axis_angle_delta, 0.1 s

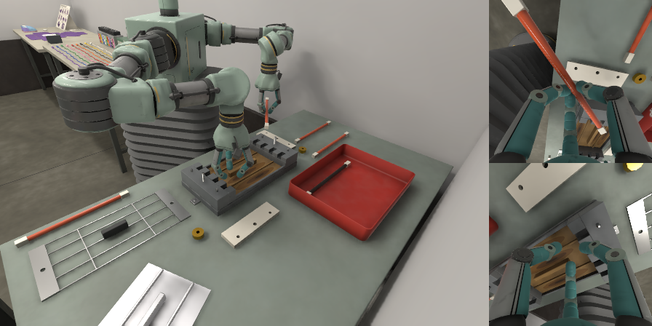R 330 -392 94, 0 0 -100, -99 15 0, 32, tips 0 -24 147, 21 12 147, -21 12 146. L 379 8 113, -1 0 -100, 100 10 -1, 5, tips 0 18 146, 5 -4 145, -6 -4 145. Base. Camera 455 -945 525, -13 81 -58, 98 18 3

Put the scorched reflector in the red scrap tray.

right position: 0.4 4.8 -1.3; rotation: 0.00 0.01 -1.00 12.0; gripper: 3.3; thumb: 0.0 0.0 0.0; index: 0.0 0.0 0.0; middle: 0.0 0.0 0.0
left position: 0.0 0.0 0.0; gripper: 0.2; thumb: 0.0 -1.7 -0.8; index: -1.7 1.2 -1.3; middle: 1.6 1.0 -1.1
base: 0.0 0.0 0.0
